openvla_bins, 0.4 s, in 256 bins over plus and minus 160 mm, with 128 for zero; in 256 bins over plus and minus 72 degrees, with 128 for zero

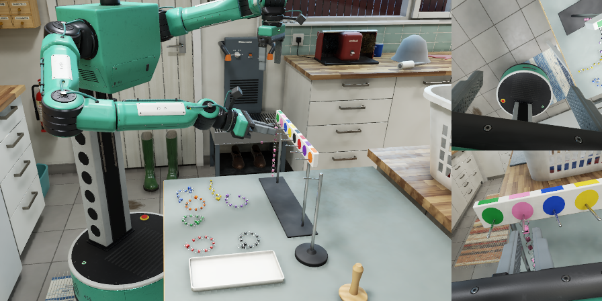R 136 -63 1164, 94 19 28, 18 43 -89, 15. L 148 -290 1281, 0 91 42, -50 36 -79, 110. Camera 640, 1 -91 -42

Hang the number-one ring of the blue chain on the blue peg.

101 127 123 128 128 128 36 128 128 128 128 128 128 255
